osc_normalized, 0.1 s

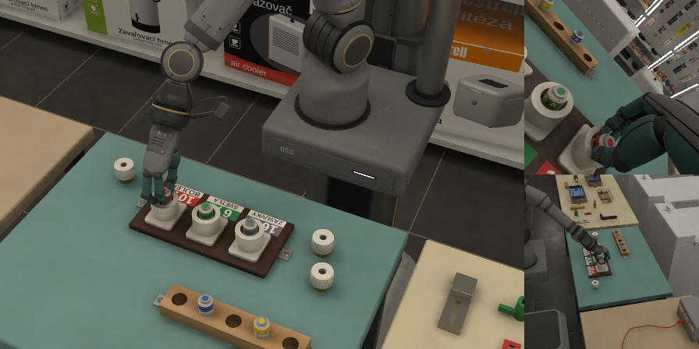R 454 -140 915, 0 0 -100, 100 0 0, 15, tips 14 23 105, 19 50 106, 4 52 105. Base. Camera 1153 365 1775, -65 -31 -69, -43 90 0

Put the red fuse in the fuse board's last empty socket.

[0.000, 0.000, 0.000, 0.000, 0.000, 0.000, 0.59, 0.000, 0.000, 0.000, 0.000, 0.011, 0.000, 0.000, 0.011, 0.000, 0.000, 0.000, 0.000]
